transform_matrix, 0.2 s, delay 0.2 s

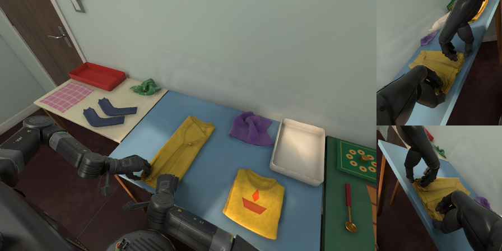R 354 -64 18, 13 7 -99, 83 53 15, 20, tips 15 29 124, 21 64 126, 4 64 126, -13 65 122, -28 67 110. L 353 60 18, 12 -8 -99, -84 53 -15, 20, tips 15 -29 125, 21 -64 126, 4 -65 125, -12 -65 122, -27 -67 110. Base. Camera 170 -321 725, 55 37 -74, 51 -86 -5
right matrix: -0.536 0.834 0.130 0.354 0.844 0.531 0.075 -0.064 -0.006 0.150 -0.989 0.018; gripper: 0.020; thumb: 0.015 0.029 0.124; index: 0.021 0.064 0.126; middle: 0.004 0.064 0.126; ring: -0.013 0.065 0.122; little: -0.028 0.067 0.110
left matrix: -0.536 -0.836 0.121 0.353 -0.844 0.529 -0.082 0.060 0.004 -0.146 -0.989 0.018; gripper: 0.020; thumb: 0.015 -0.029 0.125; index: 0.021 -0.064 0.126; middle: 0.004 -0.065 0.125; ring: -0.012 -0.065 0.122; little: -0.027 -0.067 0.110
base: 0.000 0.000 0.000

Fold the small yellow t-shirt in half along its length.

right matrix: -0.530 0.825 0.194 0.361 0.848 0.518 0.111 -0.060 -0.009 0.224 -0.975 0.016; gripper: 0.005; thumb: 0.015 0.035 0.124; index: 0.021 0.054 0.126; middle: 0.004 0.054 0.126; ring: -0.013 0.057 0.122; little: -0.028 0.057 0.110
left matrix: -0.529 -0.828 0.185 0.361 -0.849 0.516 -0.118 0.056 0.002 -0.219 -0.976 0.017; gripper: 0.004; thumb: 0.015 -0.037 0.125; index: 0.021 -0.054 0.126; middle: 0.004 -0.057 0.126; ring: -0.013 -0.055 0.122; little: -0.028 -0.056 0.109
